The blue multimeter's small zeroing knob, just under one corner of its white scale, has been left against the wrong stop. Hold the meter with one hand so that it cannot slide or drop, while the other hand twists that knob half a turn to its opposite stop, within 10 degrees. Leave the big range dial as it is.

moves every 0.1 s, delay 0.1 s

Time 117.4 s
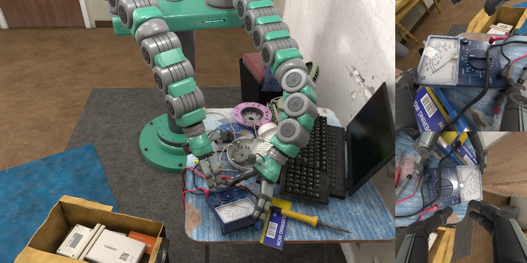C541 R508667393529585457523450416030t500476646i512523647m488523647e459574469 L533689392443571458468528590126t500586639i512419642m488417642e565614479

R499498502501500501500
hold
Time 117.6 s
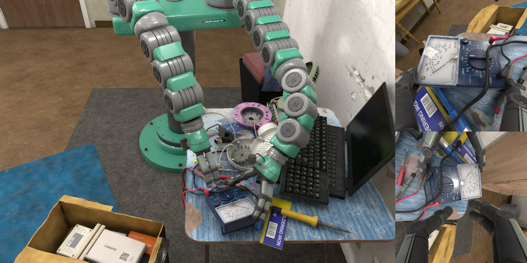C541 R507666394529586458522451416030t500476646i512523647m488523647e459573470 L533689392443571458468528590126t500586639i512419642m488417642e565614479

hold
hold
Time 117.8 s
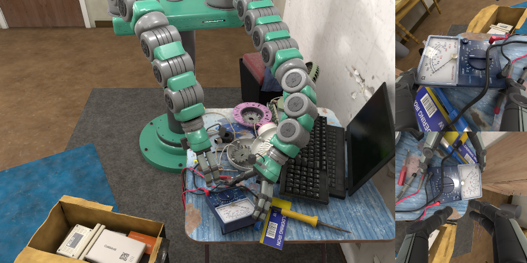C541 R507666394528586458523451416030t500476646i512523647m488523647e460573470 L533689392443571458468528590126t500586639i512419642m488417642e565614479

hold
R499499500t500496500i500505500m500505500 Lt500488506i500511505m500512505
R498498501t500490500i500510500m500511500 Lt500499501i500501501m500501501
R496497502t500485500i500515500m500515500 Lt500501499i500499499m500499499
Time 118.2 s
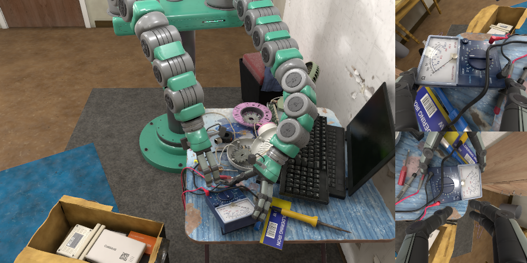C541 R507666394528586458523451416034t500474646i512525647m488525647e459573470 L533689392443571458468528590126t500587638i512418642m488417642e565614479

R494496503t500484500i500516500m500516500 Lt500501499i500499499m500499499
R492494503 L500500500500500500500t500501499i500499499m500499499
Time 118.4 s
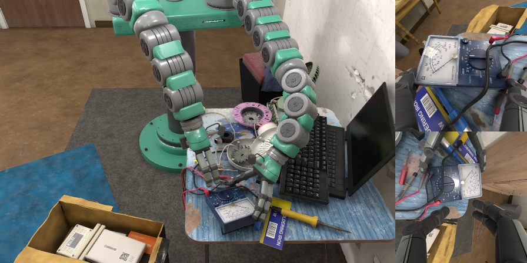C541 R507665394528586458523451416047t500467646i512531647m488531647e459573470 L533689392443571458468528590126t500588638i512417642m488415641e565614479

R491493503 L500498500t500502498i500498498m500498498
R492492504 L500495501t500507494i500490493m500491493
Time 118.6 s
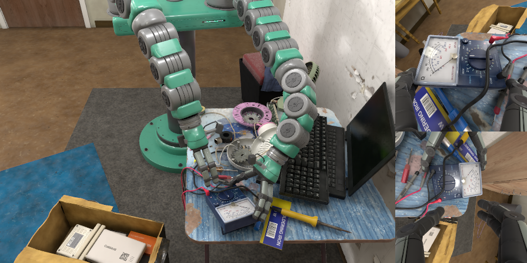C541 R505665395528586458523451416065t500458646i512540647m488540647e458571471 L533689392443571458468528590126t500589637i512416641m488415640e565614479

R491492504 L501493502500501500500t500511491i500486491m500486490
R491493504 L503489504t500507494m500489493
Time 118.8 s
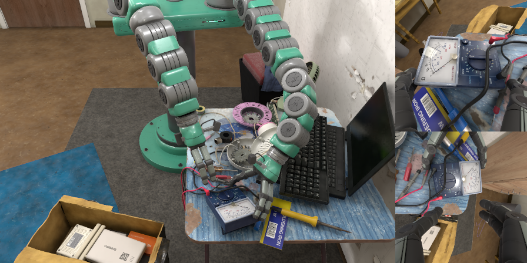C541 R503663396528586458523451416068t500456646i512542647m488542647e456570472 L533689392443571458468528590126t500591635i512414639m488413638e565613478

R491494504 L505486506
R492494504 L505477510m500499499e511460501
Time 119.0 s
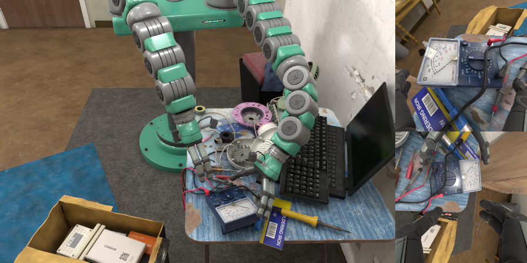C541 R501661397528586458523451416069t500456646i512542647m488542647e455568473 L534686393443570458468528591126t500598630i512404633m488404632e566609478

R492494504 L506469513
R492494505 L507462516
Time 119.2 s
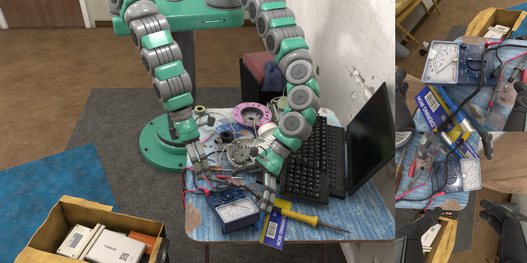C541 R499660398528586458523451416069t500456646i512542647m488542647e453567474 L535682395442570458468528591126t500598629i512403632m488402631e568601478

R491493504 L504460518
R492493504e496492504 L503462517
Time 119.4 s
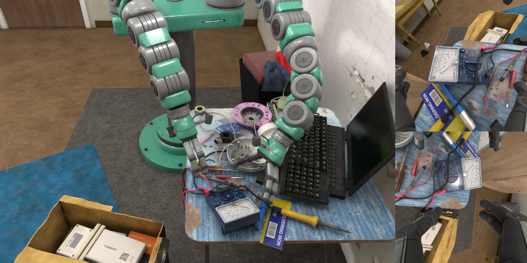C541 R498659399528586458523451416069t500456646i512542647m488542647e452566475 L536675398443570458468528590126t500598629i512402632m488404632e570589479

R493494503e498491504 L502467515
R494496502e500493502 L501476511
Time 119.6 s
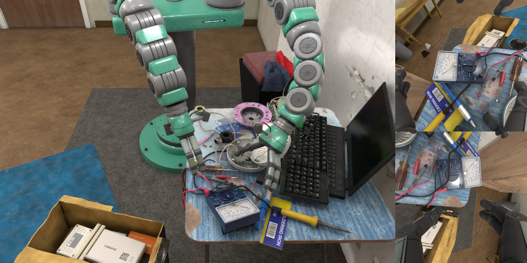C541 R496657400528586458523451416069t500456646i512542647m488542647e451564477 L537667402443570458468528590126t500598629i512402632m488404633e571578481

R496499502e501495501 L499484506
Re501497500 L499492504
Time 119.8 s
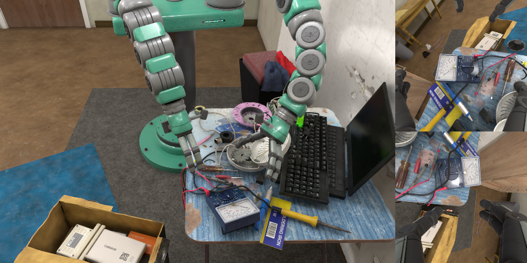C541 R495656400528586458523451416069t500456646i512542647m488542647e451563477 L537661404443570458468528590126t500598629i512402632m488404633e571572482

R499500501
hold
